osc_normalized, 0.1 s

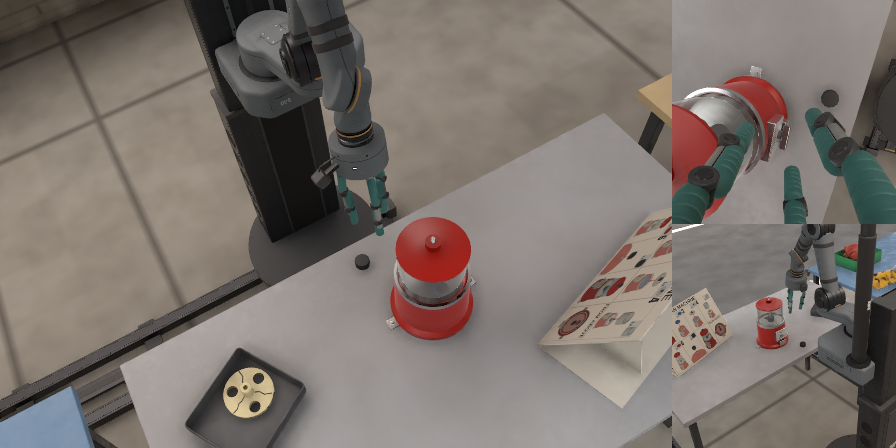R 501 -9 231, 22 -4 -97, -58 -81 -10, 56. Base. Camera 1151 -306 1305, -52 18 -83, 47 87 -11

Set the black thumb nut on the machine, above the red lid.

[-0.043, -0.024, -0.142, 0.010, 0.049, 0.011, 0.13, 0.000, 0.000, 0.000]
